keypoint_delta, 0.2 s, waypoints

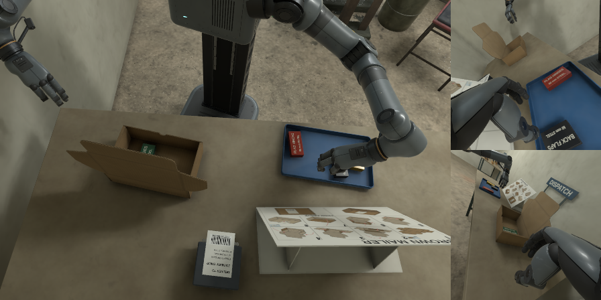R -457 743 521, 14 98 -12, 71 -19 -68, 39, tips 17 19 123, 26 75 125, 6 75 124, -13 40 67. L 373 829 352, 1 100 1, 100 -1 7, 60, tips 17 -9 123, 27 -85 125, 6 -85 125, -13 -41 67. Base. Camera 921, 4 90 43, 100 -5 0

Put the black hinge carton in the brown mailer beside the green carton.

R500500500503499496497501502t500500500i500500500m500500500r500500499 L550510497495500502505500499t500500500i500500500r500500500 B500500500
